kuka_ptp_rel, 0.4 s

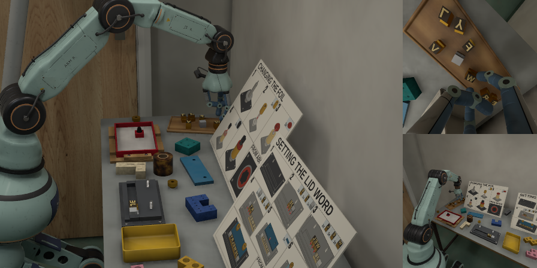R joints -14 30 75 -3 64 9, 549 138 52, 0 1 -100, 100 10 0, 34, tips 0 29 102, 20 11 147, -20 11 147. Torso joints 136. Base. Camera 182 -1805 901, 15 89 -42, 99 -16 1

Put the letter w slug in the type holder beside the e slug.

PTP_REL {A1 0.36, A2 -0.03, A3 2.68, A4 0.01, A5 -2.61, A6 -0.76}
GRIP(33.6)
